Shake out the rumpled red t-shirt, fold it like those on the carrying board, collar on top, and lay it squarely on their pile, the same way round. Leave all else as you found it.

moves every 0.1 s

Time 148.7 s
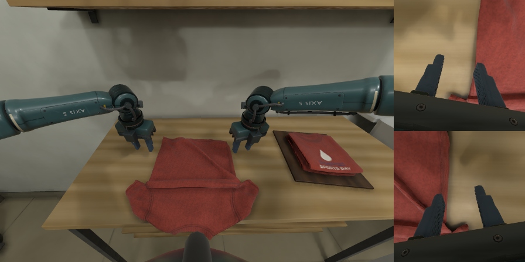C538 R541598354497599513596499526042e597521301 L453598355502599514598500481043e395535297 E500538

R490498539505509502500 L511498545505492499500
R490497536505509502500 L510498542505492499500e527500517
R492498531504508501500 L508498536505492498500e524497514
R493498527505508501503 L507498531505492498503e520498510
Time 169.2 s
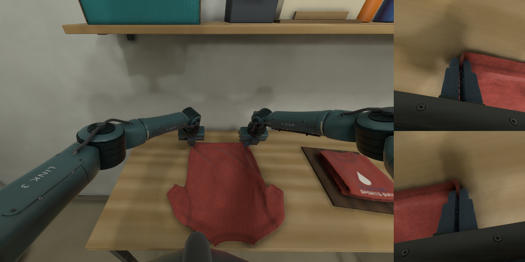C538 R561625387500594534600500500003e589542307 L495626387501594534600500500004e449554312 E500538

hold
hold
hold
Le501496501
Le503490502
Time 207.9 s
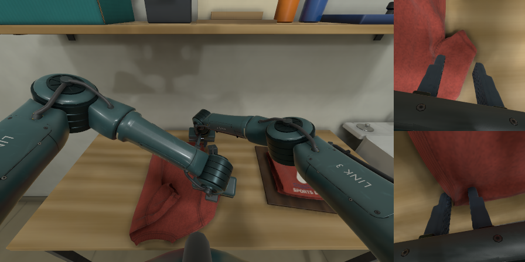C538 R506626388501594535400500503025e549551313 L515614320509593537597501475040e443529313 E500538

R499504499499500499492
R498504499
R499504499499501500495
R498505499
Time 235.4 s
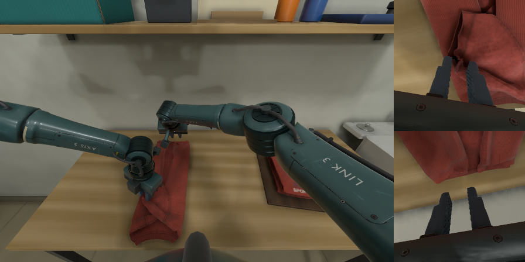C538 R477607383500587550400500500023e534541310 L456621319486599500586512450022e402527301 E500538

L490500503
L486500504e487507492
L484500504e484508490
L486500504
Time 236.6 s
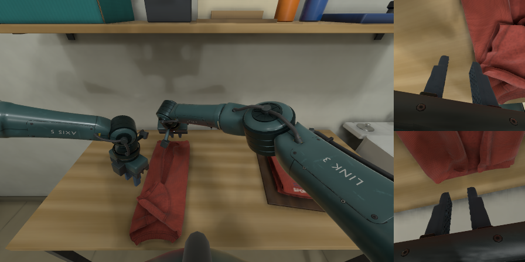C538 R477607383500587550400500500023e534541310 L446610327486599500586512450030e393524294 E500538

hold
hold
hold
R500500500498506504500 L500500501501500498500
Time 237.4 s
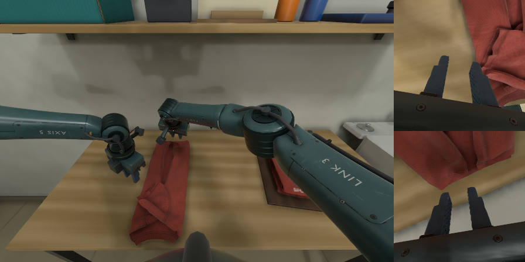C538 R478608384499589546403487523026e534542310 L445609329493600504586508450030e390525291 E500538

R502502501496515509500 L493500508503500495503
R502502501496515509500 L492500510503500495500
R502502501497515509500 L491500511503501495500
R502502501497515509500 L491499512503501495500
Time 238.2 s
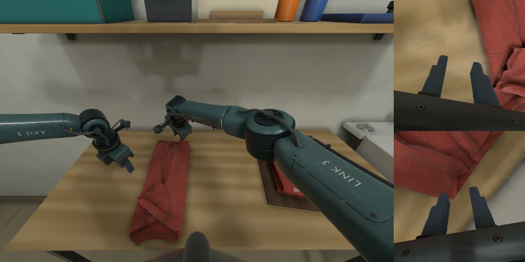C538 R480610384492592538430468564029e535545310 L437609340508599512586499449033e382529283 E500538

R503503502497515509500 L491500514503500495500e496501495
R503503501496515509500 L492500515503500495500
R503502502496515509500 L493499515503500495503
R503502502497515509503 L494499515503500495500
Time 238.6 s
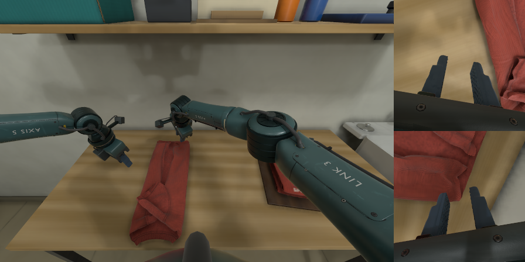C538 R481611385489593535451464579029e536546311 L434609346516597516586495449036e380530281 E500538

R503503502497515509500 L495499515503500495500
R503503502497515509500 L496499515503501495500
R503503501496515509500 L498499514503501495500
R503503501496515510500 L501500515503500496500
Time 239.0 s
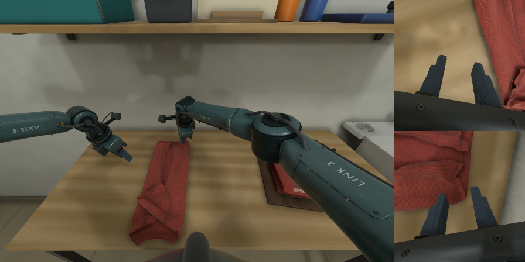C538 R482612386484593534472463589032e539547311 L432608351522596520585491448036e380532281 E500538

R504502502497515510500 L503501516503500497500
R504502503497515509503 L505502517503500498500
R503503502497515509500 L507502519504500498500
R502503502497514509500 L509503520504500498500
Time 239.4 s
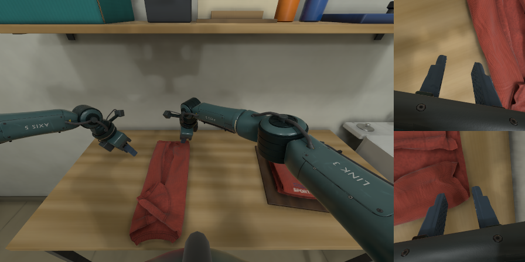C538 R484613387478592534501466594035e543548312 L435609360526593525584490447036e382533284 E500538

R503502502496514509500 L510504521504500499503
R503502502496515509500 L511504522503500499500
R503502502496515509500 L512505523503500498500
R503502502497515509503 L513505524504500498500
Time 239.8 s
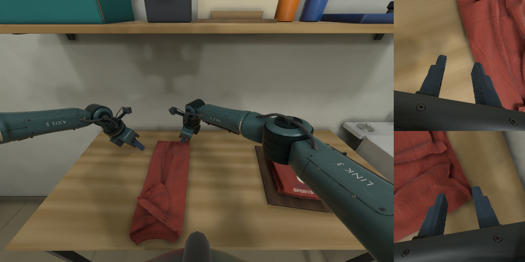C538 R485614387474591534523472593035e546550312 L439611368528592529584491447036e388536291 E500538

R503502502497515509500 L513506522504500498500
R502502502497515509500 L513505522504500498500
R503502503496515509500 L513506522504500498500e516505514
R503502502496515509500 L513505521504500498500
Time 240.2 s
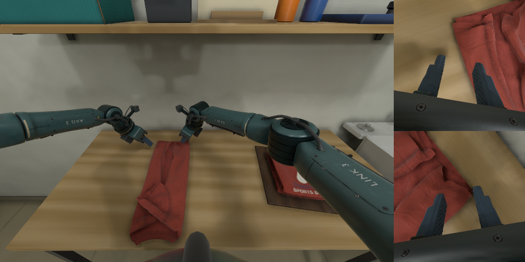C538 R487615389470588536550482585038e550551313 L446614379531589534584491446039e394539296 E500538

R502502502497515509500 L512505519504500499500
R502501502497515509500 L511505517503500499500
R502501502496515509503 L511504516503500498503
R501501501496514509500 L509503514504499498500
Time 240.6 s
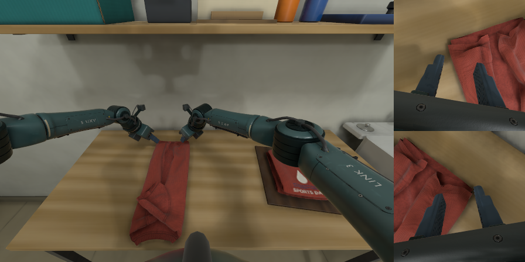C538 R487616389466586538569495572041e553552313 L451616386533586538584492446042e400542301 E500538

R501501501497515509500 L507503511504500498500
R502501502497515509500 L505501508504500498500
R502501502497514509500 L503500505503500498500
R500500501498509506500 L502500502502500499500
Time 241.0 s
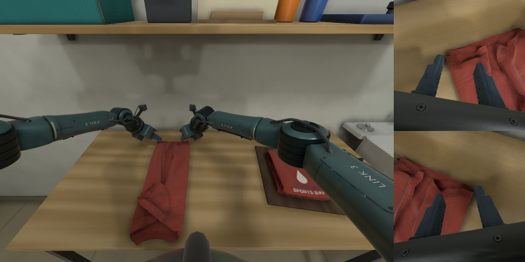C538 R488616390464583542582507556041e556553313 L453617389536583542583492445042e402545302 E500538

L500500501
hold
hold
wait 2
R500499500
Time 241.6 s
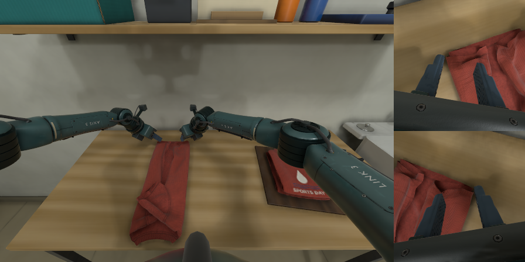C538 R488616390464583542583508555041e556553313 L453617389536583543583492445042e402545302 E500538

hold
hold
hold
R500505500 L500505501
R500510501500500500503 L500510501
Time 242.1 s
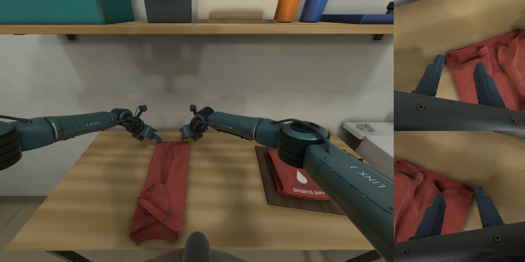C538 R488617390464583542583508555041e556553313 L452618390535583543583492445042e402545302 E500538

R500513501 L501513502
R500512501 L501512502501500500503
R499512502 L501512502
R499512502 L500512502
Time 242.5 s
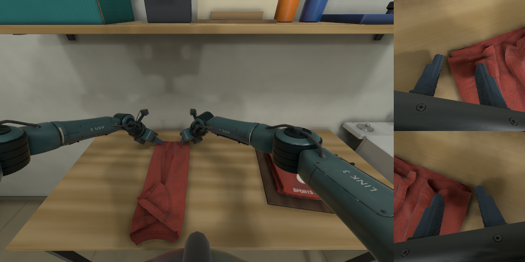C538 R488623391464583542583508556044e554556312 L453623390535583543583493445045e404549302 E500538

R499513501 L500512502
R500511501500501500495 L501510502500500499494
R498507500 L502506500
R498503499500500500493 L502503499500500500491
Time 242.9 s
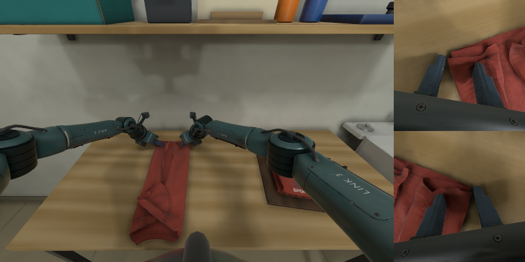C538 R487626391464583543583508555035e551559311 L453626391536582543583492445035e405552303 E500538

R498502499 L501502499
R499502499500500500491 L501502499500500501490
R498502498 L502502499500499501490
R500502499500500499495 L501502499499499500495
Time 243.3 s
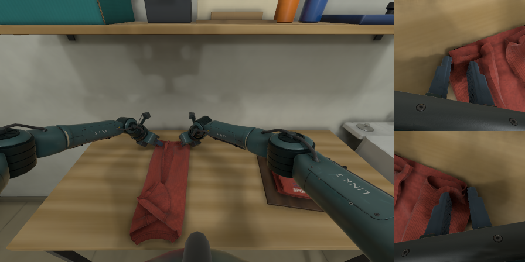C538 R486626390463583543583508555020e551559311 L454626390536583544584492446020e405551303 E500538

R499503499 L501502499499500500500
R499503499500500499493 L501503499500500501493
L502502498
R500503499 L501503499
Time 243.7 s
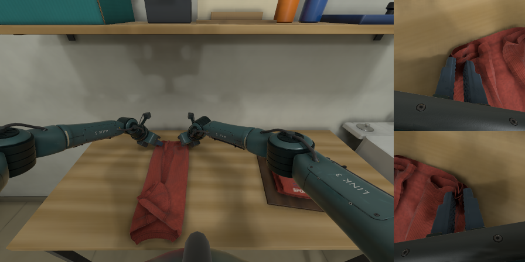C538 R485626390464583543583508555013e551559311 L455626390536583544584493446013e405550303 E500538

L501503499
hold
hold
R500503500499500500493 L500503500499500500494
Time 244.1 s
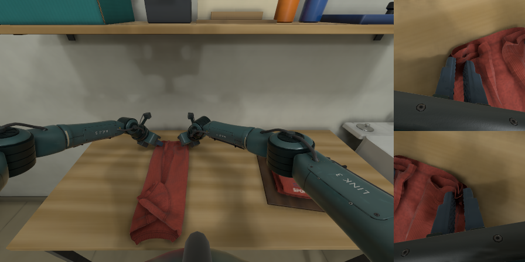C538 R485626390464583543583508555013e551559311 L455626390535583544584493446012e405550303 E500538

R501503500499500500493 L500503500499500500494
R501503500499500500495
hold
R501503500500500499500
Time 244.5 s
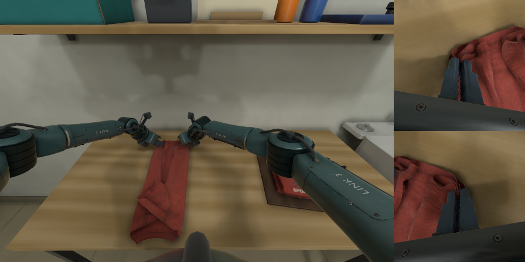C538 R485626390463583543583509555004e551559311 L456626390536583543584492446005e406550303 E500538

hold
R501503500500500499490
hold
hold
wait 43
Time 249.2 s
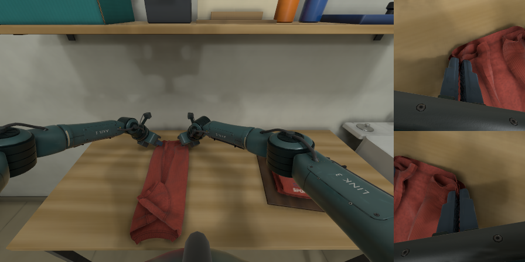C538 R485626390464583543583508556004e551559311 L456626390536583543584492446005e406550303 E500538

R501499498499499499500 L499499498500502501500
R502495497499497499500 L498495496500504501500
R502490495500496499500 L498490494500505501500
R501486494501495499500 L500486493500505501500
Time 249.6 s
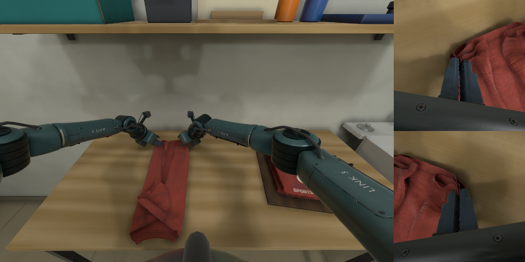C538 R485623388463583541580507559004e553557311 L455623388537583541581493441005e404549302 E500538

R501484494500495499500 L499484493500504502500
R501484493500496499500 L499484493500504502500
R501485493500496499500 L499485493500504501500
R501486494500495499500 L499486493500505501500
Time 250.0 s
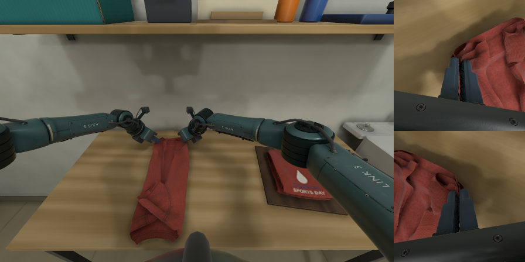C538 R486616385461584539576505564004e558553313 L455617385538584539577495436005e400545301 E500538

R500488495500495499500 L500488495500505501500
R500490496500496499500 L500490496500504501500
R500495497500498499500 L500495497
L500498499500501500500
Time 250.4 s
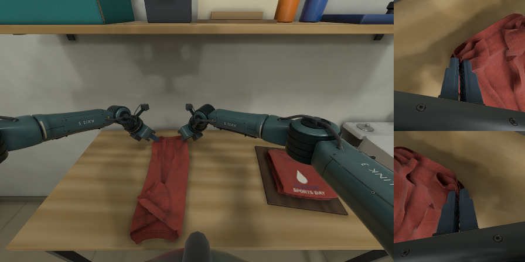C538 R486613384461584537574504568004e560551313 L455613383539584538574496433005e398543300 E500538

hold
hold
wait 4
R500500499500499500500
R500498497501496499500 L500497497501504501500
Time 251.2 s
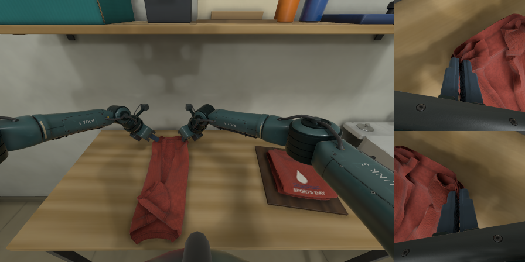C538 R486613383461584537573504568004e561551313 L455613383539584537573496432005e398543299 E500538

R500494493501492498500 L500494493501507501500
R500489487501491498500 L500489487501509501500
R499485482501491499500 L500486482500509502500
R500483478500491498500 L500483478501509502500
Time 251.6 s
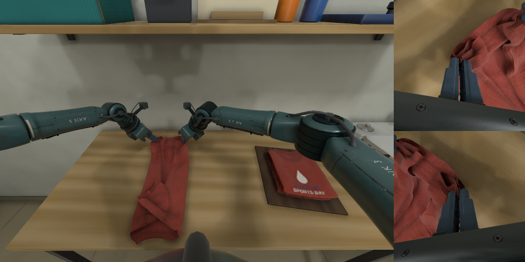C538 R486608377458585533564501577004e565548313 L455608377541585533564499423004e395541297 E500538

R500481474500490498500 L500482474501509502500
R499480472501490498500 L500481472500509501500
R500482471501491498500 L501481471500509501500e485487485
R500485472500491499500e514487498 L500485472500509501500
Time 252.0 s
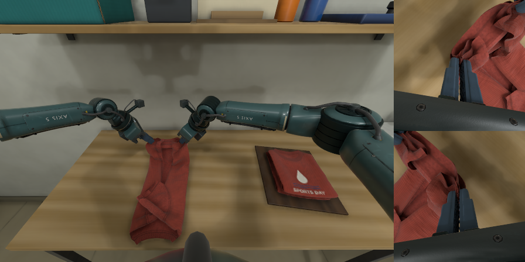C538 R486600365456585528553499585004e573543312 L455600365544585529553501415004e388536291 E500538

R500488473500490499500 L500488473500509502500
R499490474500490498500 L500491474500509502500
R500493474500490498500 L500493475500510501500
R499494474500489499500 L500494475500511501500
